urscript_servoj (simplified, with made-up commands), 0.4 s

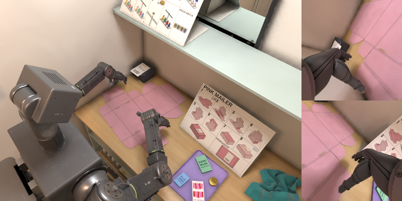R joints 44 0 -66 69 14 -74 58, 538 77 942, -12 -1 -99, 99 7 -12, 81, tips 13 -10 103, 18 89 104, 3 90 105, -11 90 102, -24 88 86. L joints 26 35 -2 63 35 -60 -28, 566 481 942, -9 22 -97, -98 16 12, 81, tips 13 10 103, 18 -89 104, 3 -90 105, -11 -90 102, -24 -88 86. Torso joints 901. Base. Camera 31 -453 2052, 42 49 -77, 76 -65 0
right: servoj([0.7724, -0.0078, -1.1482, 1.1985, 0.2436, -1.2834, 1.0103])
right: rq_move(0)
right: set_thumb([0.013, -0.010, 0.103])
right: set_index([0.018, 0.089, 0.104])
right: set_middle([0.003, 0.090, 0.105])
right: set_ring([-0.011, 0.090, 0.102])
right: set_little([-0.024, 0.088, 0.086])
left: servoj([0.4499, 0.6066, -0.0368, 1.0933, 0.6081, -1.0465, -0.4887])
left: rq_move(0)
left: set_thumb([0.013, 0.010, 0.103])
left: set_index([0.018, -0.089, 0.104])
left: set_middle([0.003, -0.090, 0.105])
left: set_ring([-0.011, -0.090, 0.102])
left: set_little([-0.024, -0.088, 0.086])
set_torso([0.901])
set_base([0.000, 0.000, 0.0000])

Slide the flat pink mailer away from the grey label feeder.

right: servoj([0.7681, -0.0363, -1.2010, 1.0874, 0.2410, -1.1866, 1.0438])
left: servoj([0.4635, 0.5742, -0.0503, 0.9842, 0.6110, -0.9569, -0.5387])
set_base([0.000, 0.000, -0.0002])
